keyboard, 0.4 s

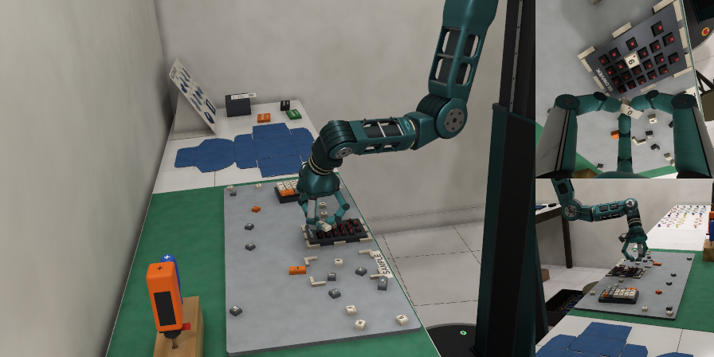R 69 603 1095, -1 100 -1, 60 0 -80, 18, tips 0 -15 135, 17 10 137, -15 9 137. Base. Camera 663, -4 39 92, 100 9 0

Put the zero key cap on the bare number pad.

> d71 r1 w28 e25 x15 thumb 0 -1 1 index 0 -1 -1
